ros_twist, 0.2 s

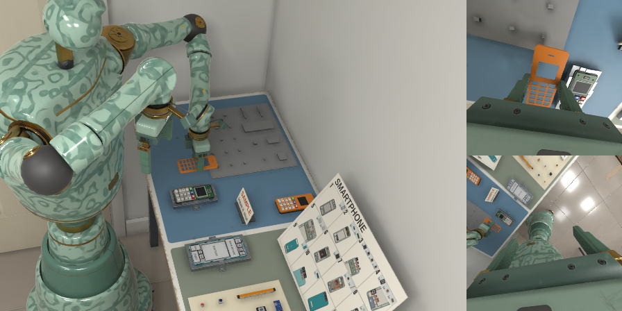R 348 -138 510, 0 0 -100, 0 -100 0, 110. L 298 294 65, 0 0 -100, 56 -83 0, 56. Base. Camera 761 -1052 1465, -18 70 -69, 95 31 7

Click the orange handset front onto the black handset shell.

right_twist: {linear: {x: 0.000, y: 0.000, z: 0.000}, angular: {x: 0.00, y: 0.00, z: 0.00}}
right_gripper: {position: 0.110}
left_twist: {linear: {x: -0.030, y: -0.163, z: -0.003}, angular: {x: 0.00, y: 0.00, z: 0.00}}
left_gripper: {position: 0.045}
cmd_vel: {linear: {x: 0.000, y: 0.000}, angular: {z: 0.00}}
